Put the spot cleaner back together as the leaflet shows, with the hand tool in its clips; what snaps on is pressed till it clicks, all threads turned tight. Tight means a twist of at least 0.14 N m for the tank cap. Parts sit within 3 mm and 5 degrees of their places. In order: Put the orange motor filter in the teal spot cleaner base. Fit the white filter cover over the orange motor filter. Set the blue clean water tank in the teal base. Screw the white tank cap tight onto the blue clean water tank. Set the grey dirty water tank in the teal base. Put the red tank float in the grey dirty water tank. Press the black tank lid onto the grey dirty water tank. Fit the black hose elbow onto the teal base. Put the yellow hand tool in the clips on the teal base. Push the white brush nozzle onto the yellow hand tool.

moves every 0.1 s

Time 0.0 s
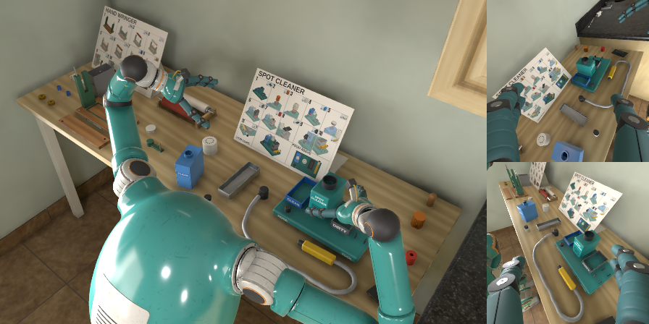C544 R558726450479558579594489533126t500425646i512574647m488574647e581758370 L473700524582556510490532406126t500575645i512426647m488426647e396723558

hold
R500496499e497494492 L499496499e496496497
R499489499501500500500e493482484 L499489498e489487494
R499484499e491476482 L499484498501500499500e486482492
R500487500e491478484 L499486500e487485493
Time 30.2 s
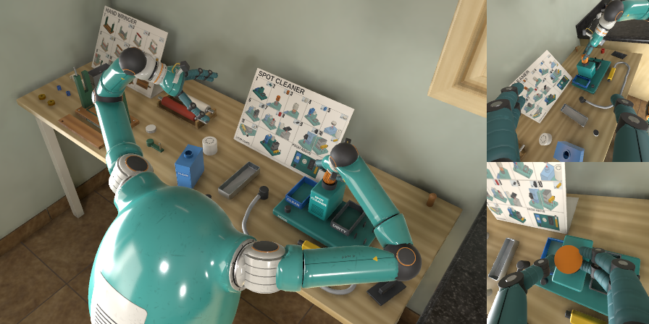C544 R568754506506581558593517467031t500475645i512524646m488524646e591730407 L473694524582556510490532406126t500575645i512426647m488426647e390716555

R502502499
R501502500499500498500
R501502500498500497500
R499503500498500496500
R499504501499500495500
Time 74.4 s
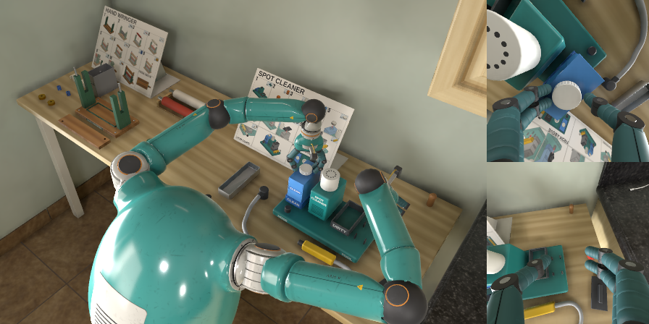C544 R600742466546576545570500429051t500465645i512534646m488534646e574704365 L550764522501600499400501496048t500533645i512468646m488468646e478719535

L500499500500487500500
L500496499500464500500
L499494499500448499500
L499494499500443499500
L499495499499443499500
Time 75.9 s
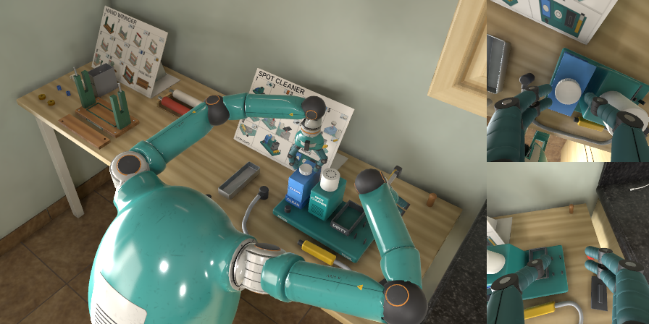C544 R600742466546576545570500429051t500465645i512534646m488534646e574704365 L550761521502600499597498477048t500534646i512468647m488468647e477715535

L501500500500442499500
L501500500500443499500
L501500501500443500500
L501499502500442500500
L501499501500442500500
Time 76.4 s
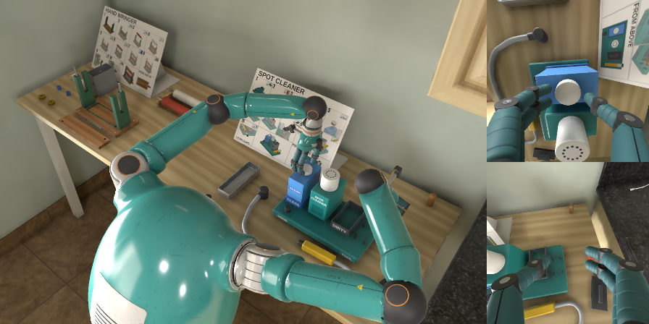C544 R600742466546576545570500429051t500465645i512534646m488534646e574704365 L551760521501600500564499577048t500534646i512468647m488468647e478713534

L500502501500443499500
L500506501500442499500
L499507502500456500500
L500508501500479500500
L500507500
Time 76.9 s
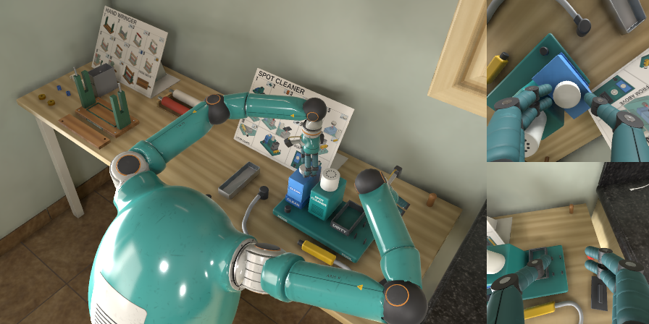C544 R600742466546576545570500429051t500465645i512534646m488534646e574704365 L550763522501600500487500599048t500534646i512468647m488468647e477714534

hold
hold
hold
Lt500494500i500506500m500506500
L500500500500501500500
Li500506500
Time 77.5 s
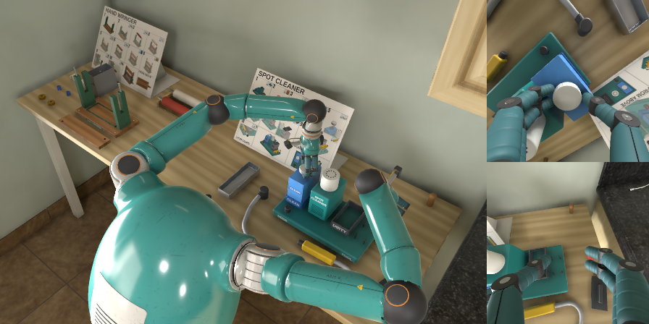C544 R600742466546576545570500429051t500465645i512534646m488534646e574704365 L551764522501600500486500599039t500529646i512473647m488473647e477714535

Lt500494500i500506500m500506500
L500500500500502500500t500494500i500506500m500506500
L500500500500506500500t500498499i500502499m500501499
L500500500500522501500t500486495i500511496m500510496
L500500500500540501500t500473488i500521492m500520492
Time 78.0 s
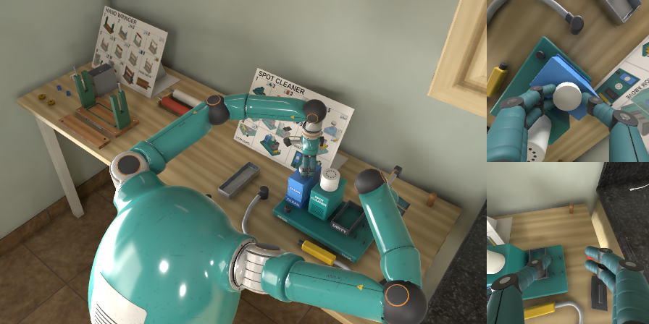C544 R600742466546576545570500429051t500465645i512534646m488534646e574704365 L550764522501600500511500599034t500526645i512475647m488476646e478714534

L501500500500549501500t500464482i500529488m500528489
L501500500500551501500i500528489
L500500499500552501500
L500500499500553500500t500467484
L500500500500553500500i500529489
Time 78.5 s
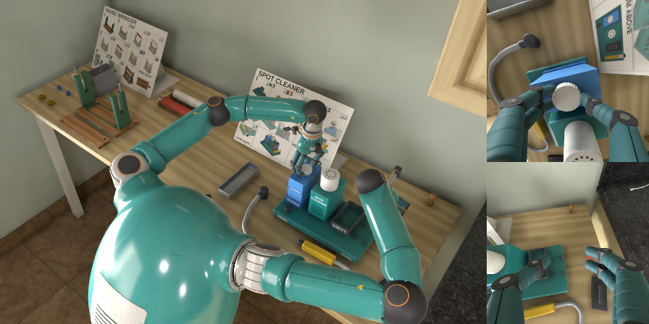C544 R600742466546576545570500429051t500465645i512534646m488534646e574704365 L551764521501600500584499555032t500524644i512475646m488476646e478715534

L500500500500553501500
L500500499500552501500
L500500499500553501500
L500499500500553501500
L500499499500553501500
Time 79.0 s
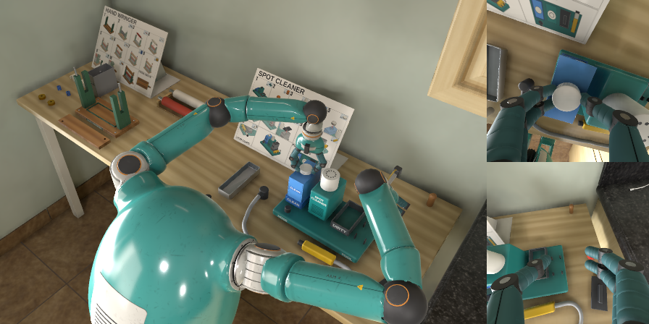C544 R600742466546576545570500429051t500465645i512534646m488534646e574704365 L551764521501600500587499450032t500524644i512475646m488476646e478716534

L500500499500552501500
L499500500500553501500
L499500500500553501500
L499500500500552501500
L500500500500553501500
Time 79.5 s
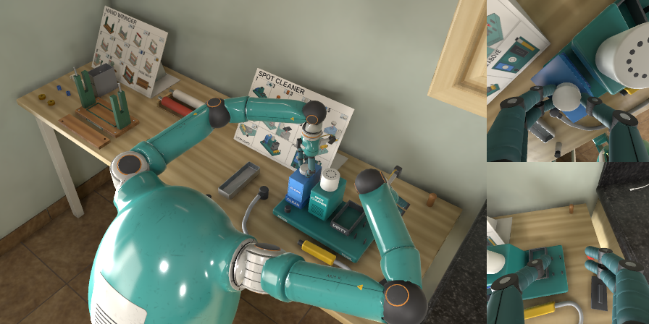C544 R600742466546576545570500429051t500465645i512534646m488534646e574704365 L550765521501600500505500400032t500524644i512475646m488476646e478717535

L500500500500553501500
L500499500500553501500
L499499501500552501500
L499500501500553501500
L499500500500553501500
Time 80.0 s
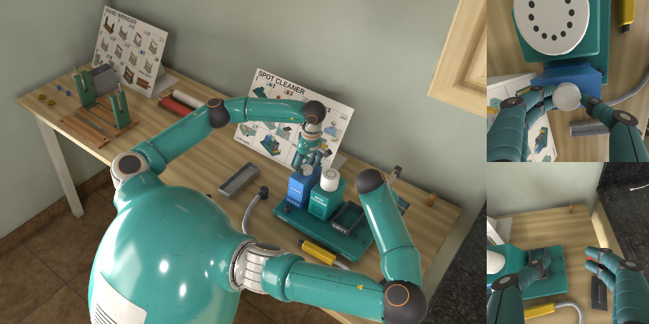C544 R600742466546576545570500429051t500465645i512534646m488534646e574704365 L550765521501600500418501442032t500524644i512475646m488476646e478718535

L500500500500553501500
L500500501500550501500
L500500500500531501500
hold
L499500500500502500500
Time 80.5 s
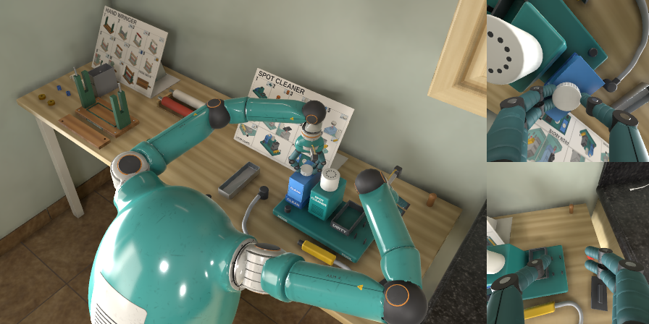C544 R600742466546576545570500429051t500465645i512534646m488534646e574704365 L550765521501600500400501496032t500524644i512475646m488476646e478718535

hold
hold
Lt500475490i500522493m500521493
Lt500491497i500508498m500507498
Lt500501500i500499500m500499500
Lt500502500i500498500m500498500
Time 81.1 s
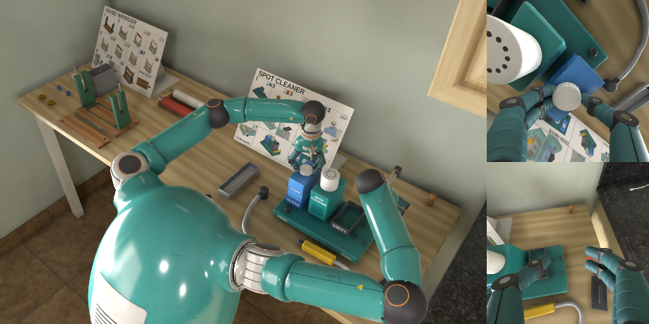C544 R600742466546576545570500429051t500465645i512534646m488534646e574704365 L550765521502600500400502496035t500527645i512474647m488474646e477718535

Lt500503500i500497500m500497500
Lt500503500i500496500m500496500
Lt500505500i500494500m500494500
Lm500496500
Li500497500
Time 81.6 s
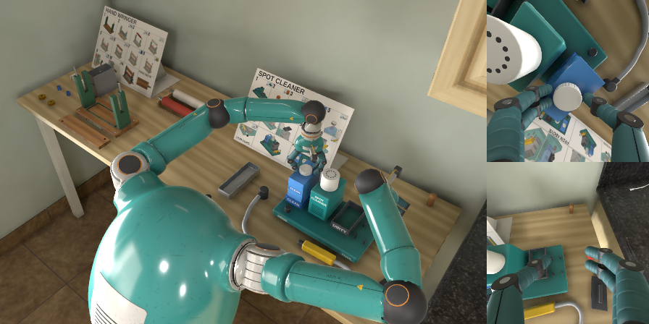C544 R600742466546576545570500429051t500465645i512534646m488534646e574704365 L550765521501600500400501496046t500532645i512468647m488469647e478718535

Li500499500
L500499500500496500500t500501501
L500497500500477500500
L500496500500456500500
L500495499500447499500
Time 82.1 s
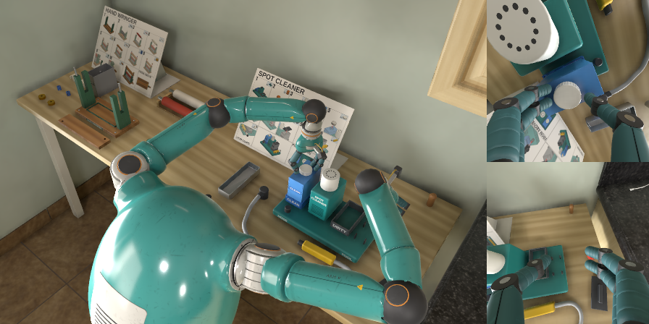C544 R600742466546576545570500429051t500465645i512534646m488534646e574704365 L550763521501600500412501453048t500533646i512468647m488468647e478717535

L499494499500445499500
L499494499499445499500
L500496499499445499500
L501498499500445499500
L500499500500446500500
